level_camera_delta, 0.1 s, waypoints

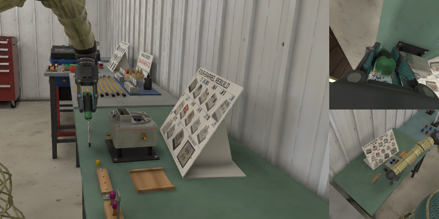R -258 291 1091, 14 88 -46, 95 0 30, 31. Base. Camera 413, 1 26 97, 100 -6 0

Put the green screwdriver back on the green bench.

R494521520519500506469 B500500500
